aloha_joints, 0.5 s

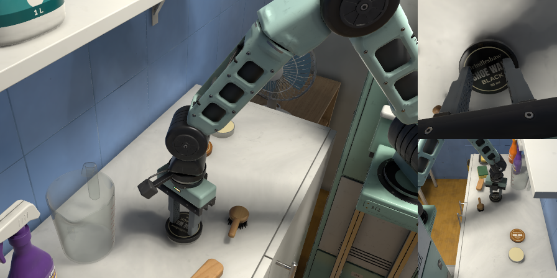R joints 48 34 -11 114 15 31 -57, 475 -503 35, 3 -1 -100, -22 -97 0, 40. Torso joints 652. Camera 1009 -213 725, -71 -33 -61, -46 88 6
[0.840, 0.602, -0.195, 1.998, 0.258, 0.544, -0.996, 0.36, 0.652]

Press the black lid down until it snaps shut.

[0.852, 0.632, -0.179, 2.008, 0.269, 0.502, -1.008, 0.36, 0.651]
